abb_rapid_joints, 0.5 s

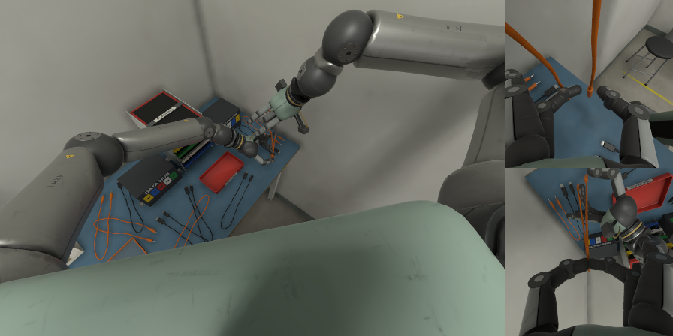R joints 97 52 -92 126 -72 -17 47, 533 -163 314, 44 19 -88, -42 91 -1, 0, tips 0 -8 130, 23 78 145, 0 6 131, -23 78 145. L joints 68 13 -103 70 -26 25 139, 508 -169 111, -17 -80 -57, -98 21 0, 22, tips 0 22 144, 23 -98 134, 0 -18 145, -23 -98 134. Torso joints 887. Base. Camera 120 -14 755, 47 -9 -88, -19 -98 0
T_ROB_R: MoveAbsJ [97.0,52.0,-92.0,126.4,-71.8,-16.5,47.4], vmax, fine, tool0;
T_ROB_R: g_MoveTo 0.0;
T_ROB_R: Set_thumb [0.0,-8.2,129.7];
T_ROB_R: Set_index [23.0,77.5,145.1];
T_ROB_R: Set_middle [0.0,5.8,130.7];
T_ROB_R: Set_ring [-23.0,77.6,144.9];
T_ROB_L: MoveAbsJ [67.7,12.6,-102.9,69.7,-26.3,25.2,138.5], vmax, fine, tool0;
T_ROB_L: g_MoveTo 22.3;
T_ROB_L: Set_thumb [0.0,21.6,144.1];
T_ROB_L: Set_index [23.0,-97.6,133.5];
T_ROB_L: Set_middle [0.0,-18.4,144.9];
T_ROB_L: Set_ring [-23.0,-97.6,133.5];
Set_torso [887.0];
Set_base [0.0,0.0,0.0];

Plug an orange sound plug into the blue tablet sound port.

T_ROB_R: Set_thumb [0.0,-2.6,126.1];
T_ROB_R: Set_index [23.0,78.2,145.0];
T_ROB_R: Set_middle [0.0,-2.1,126.2];
T_ROB_R: Set_ring [-23.0,77.7,144.8];
T_ROB_L: g_MoveTo 12.8;
T_ROB_L: Set_thumb [0.0,15.0,144.7];
T_ROB_L: Set_index [23.0,-102.2,129.4];
T_ROB_L: Set_middle [0.0,-13.8,146.5];
T_ROB_L: Set_ring [-23.0,-102.2,129.4];
